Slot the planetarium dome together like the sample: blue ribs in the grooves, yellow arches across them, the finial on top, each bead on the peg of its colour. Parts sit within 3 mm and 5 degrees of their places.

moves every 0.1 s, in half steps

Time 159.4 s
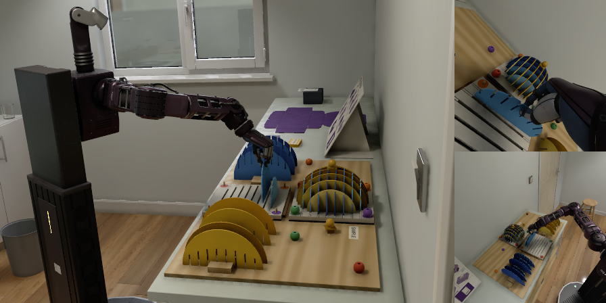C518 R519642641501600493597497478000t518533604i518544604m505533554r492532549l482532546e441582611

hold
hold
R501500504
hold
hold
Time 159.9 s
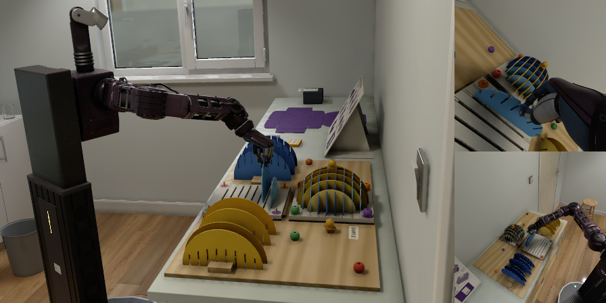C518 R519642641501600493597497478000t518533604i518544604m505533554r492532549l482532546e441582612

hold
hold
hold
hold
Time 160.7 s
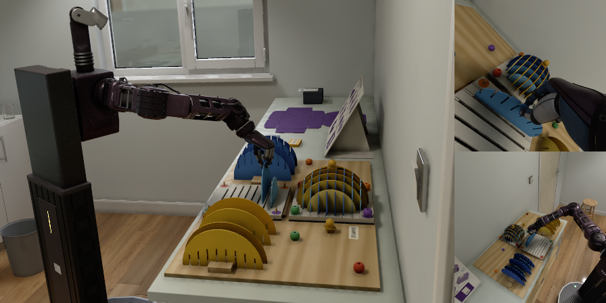C518 R520643641499600494597500477000t518533604i518544604m505533554r492532549l482532546e442582612

R503510501500502507500
R502508499
R501506502499500503500
R499508503
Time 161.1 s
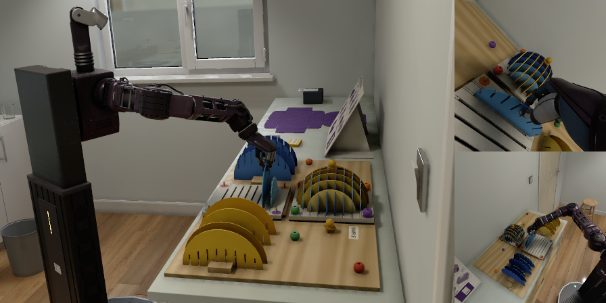C518 R520645641495600494597503476000t518533604i518544604m505533554r492532549l482532546e444582613

R498508501
R499508503502500499500
R500504507506502498500
R499502506509500499500
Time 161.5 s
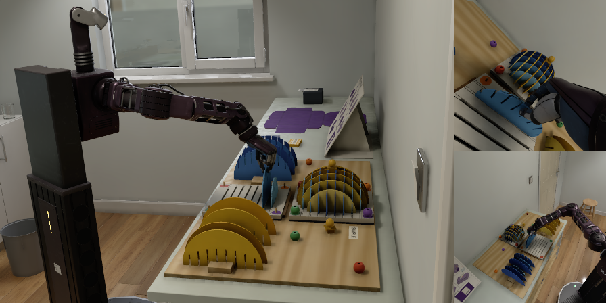C518 R520647641495600496597504476000t518533604i518544604m505533554r492532549l482532546e444583613

R497504499511500498500
R497508495509500496500
R498508497
R499510498498500501500
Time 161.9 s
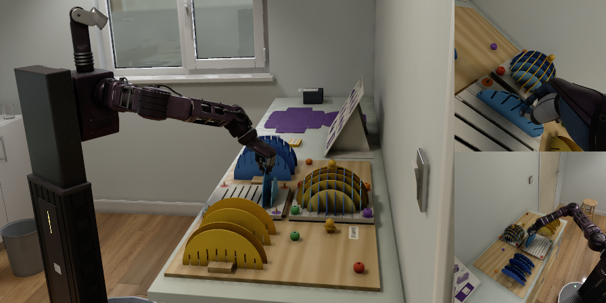C518 R520648640497600502597503476000t518533604i518544604m505533554r492532549l482532546e442582612

R500510500
R499506503
R499500503497500499500
hold
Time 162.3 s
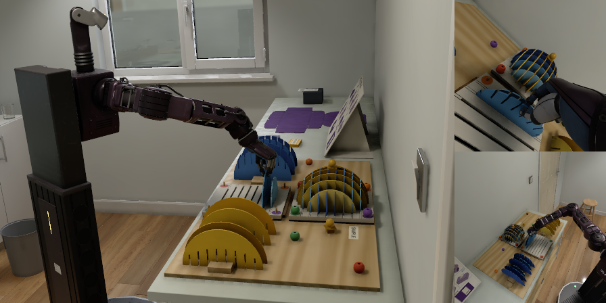C518 R520650640496600501597504476000t518533604i518544604m505533554r492532549l482532546e443583613

hold
hold
hold
Rt502495500i500506501
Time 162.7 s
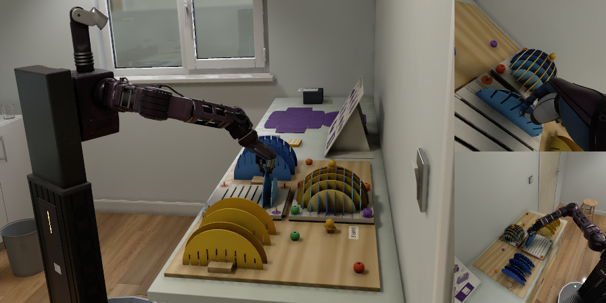C518 R520650640496600500597503476000t518533604i518544604m505533554r492532549l482532546e443583613

Rt504490499i500508500
Rt506487499
Rt502493500i500507501
Rt498500501i500502501
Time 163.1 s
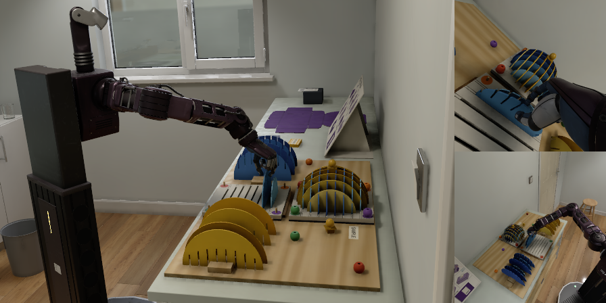C518 R520650640496600500597503476008t523522603i518552604m505533554r492532549l482532546e443583613

Rt496504501i500500501
Rt497504501
Ri500498500
Rt499502500
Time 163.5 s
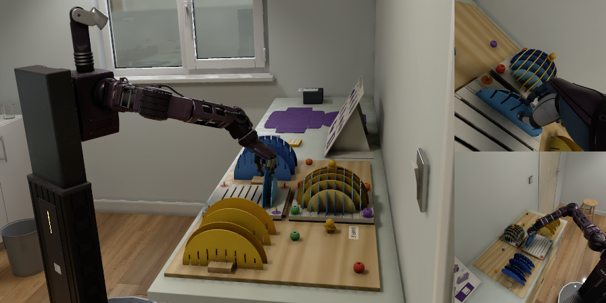C518 R520650640496600500597503476004t519526605i518552605m505533554r492532549l482532546e443583613

Rt499501500
hold
hold
hold
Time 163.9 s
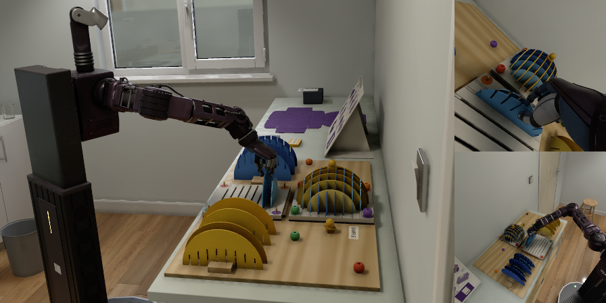C518 R520650640496600500597503476003t518527605i518551605m505533554r492532549l482532546e443583613

hold
hold
R498482501
R499458506500498500500
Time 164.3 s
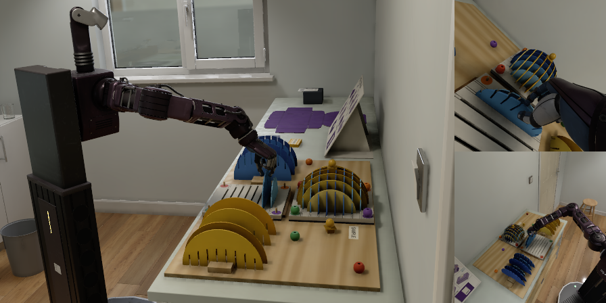C518 R520648640496600500597504476003t518527605i518551605m505533554r492532549l482532546e443582613

R499428520500492500500
R501412538500482500500e492500495
R503438570502464499500
R508476600502448499500
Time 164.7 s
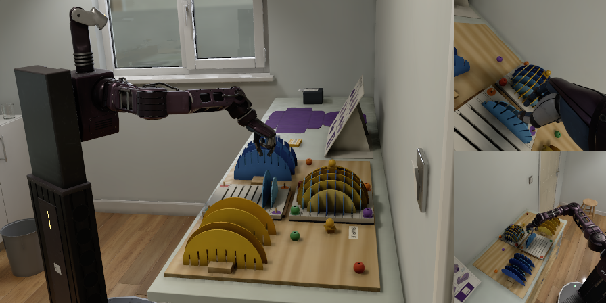C518 R520634648497600500599503490003t518527605i518551605m505533554r492532549l482532546e442582612

R509502613500442500500
R509512616500442500500
R508512614502442499500
R506512615503440498500
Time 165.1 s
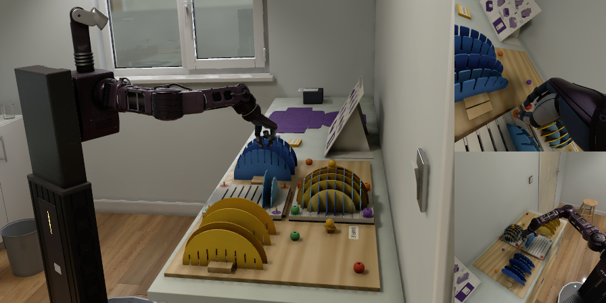C518 R523635672497600499594503533003t518527605i518551605m505533554r492532549l482532546e452585619

R506512615502440499500
R505514614501442497500
R507512613501442497500
R508512614502440499500
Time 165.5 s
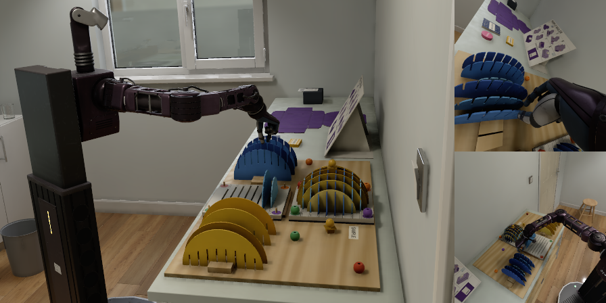C518 R525638696499600499571502570003t518527605i518551605m505533554r492532549l482532546e464590631

R507512613502440499500
R505512611503442498500
R504510598502450496500e540514584
R502508580501458497500
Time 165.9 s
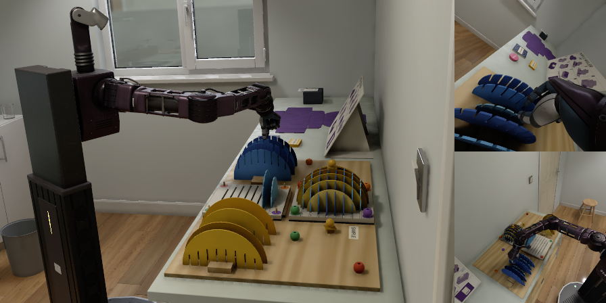C518 R527641719499600500537500593003t518527605i518551605m505533554r492532549l482532546e475595649

R500504555501470497500
R500504533502482499500
R500500514500492500500
hold
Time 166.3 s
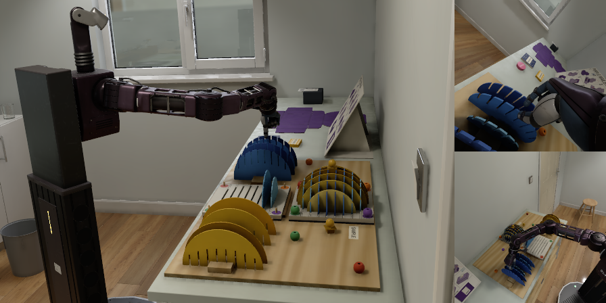C518 R528642728500600500522500598003t518527605i518551605m505533554r492532549l482532546e478596658

hold
hold
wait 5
R496498498
hold
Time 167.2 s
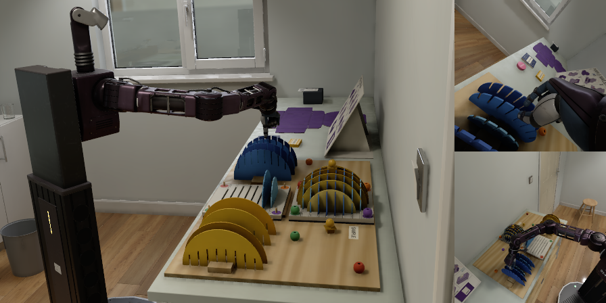C518 R528642728500600500522500598003t518527605i518551605m505533554r492532549l482532546e478596658

hold
hold
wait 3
R497512499
R499526498
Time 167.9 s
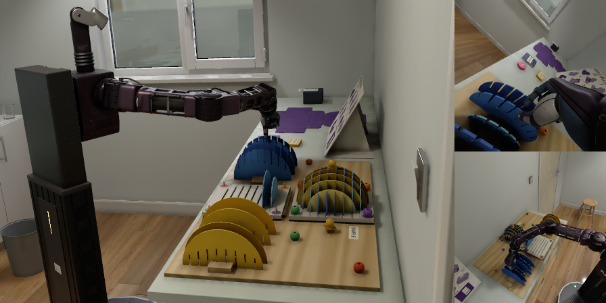C518 R528643727500600500522500598003t518527605i518551605m505533554r492532549l482532546e478596658

R499530498
R497526499
R497516499
hold
